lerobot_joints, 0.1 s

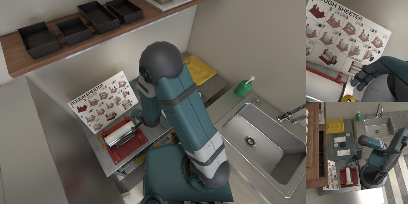R joints -41 38 142 -39 21, 343 283 206, -9 20 -98, 91 42 0, 36, tips 15 22 124, 24 72 125, 6 74 125. Torso joints 884. Base. Camera 9 174 971, 53 1 -85, 1 -100 0
{"j1.pos": -41.3, "j2.pos": 38.2, "j3.pos": 142.3, "j4.pos": -39.3, "j5.pos": 20.7, "grip.pos": 38, "thumb_x.pos": 14.9, "thumb_y.pos": 22.0, "thumb_z.pos": 124.4, "index_x.pos": 23.7, "index_y.pos": 72.2, "index_z.pos": 124.9, "middle_x.pos": 6.3, "middle_y.pos": 74.1, "middle_z.pos": 124.8, "t1.pos": 883.9, "forward.pos": 0.0, "left.pos": 0.0, "turn_left.pos": 0.0}

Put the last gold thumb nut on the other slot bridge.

{"j1.pos": -41.3, "j2.pos": 37.0, "j3.pos": 142.6, "j4.pos": -38.2, "j5.pos": 20.6, "grip.pos": 39, "thumb_x.pos": 14.9, "thumb_y.pos": 21.3, "thumb_z.pos": 124.9, "index_x.pos": 23.7, "index_y.pos": 72.2, "index_z.pos": 124.9, "middle_x.pos": 6.6, "middle_y.pos": 73.3, "middle_z.pos": 124.8, "t1.pos": 883.8, "forward.pos": -0.1, "left.pos": 0.0, "turn_left.pos": 0.0}
